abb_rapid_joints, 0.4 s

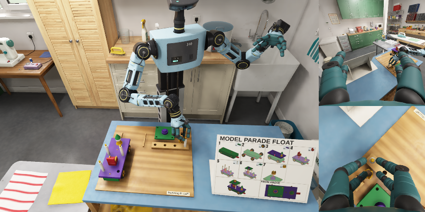R joints 16 32 -36 116 26 -82 112, 473 -128 92, 42 17 -89, 37 -93 0, 19, tips 19 -18 131, 19 16 131, -19 18 131, -19 -18 131. L joints 11 45 47 117 -66 89 -120, 402 339 501, 60 -79 -16, -80 -59 -7, 112, tips 19 66 131, 19 -66 131, -19 -66 131, -19 66 131. Torso joints 839. Base. Camera 1113 -428 945, -72 19 -66, 29 95 -4
T_ROB_R: MoveAbsJ [15.7,31.7,-35.6,116.3,26.2,-82.2,112.4], vmax, fine, tool0;
T_ROB_R: g_MoveTo 18.6;
T_ROB_R: Set_thumb [19.0,-18.3,131.0];
T_ROB_R: Set_index [18.6,16.5,131.4];
T_ROB_R: Set_middle [-18.6,17.7,131.1];
T_ROB_R: Set_ring [-18.6,-17.8,131.1];
T_ROB_L: MoveAbsJ [11.5,45.3,47.1,117.1,-66.2,89.5,-119.6], vmax, fine, tool0;
T_ROB_L: g_MoveTo 111.7;
T_ROB_L: Set_thumb [18.6,66.1,131.0];
T_ROB_L: Set_index [18.6,-66.1,131.0];
T_ROB_L: Set_middle [-18.6,-66.1,131.0];
T_ROB_L: Set_ring [-18.6,66.1,131.0];
Set_torso [838.9];
Set_base [0.0,0.0,0.0];

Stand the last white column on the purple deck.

T_ROB_R: MoveAbsJ [14.9,31.5,-36.1,115.4,25.4,-80.6,112.3], vmax, fine, tool0;
T_ROB_R: g_MoveTo 5.9;
T_ROB_R: Set_thumb [19.0,-11.4,131.0];
T_ROB_R: Set_index [18.6,12.1,131.5];
T_ROB_R: Set_middle [-18.6,9.7,131.1];
T_ROB_R: Set_ring [-18.6,-9.8,131.1];
Set_base [0.0,-0.1,0.0];
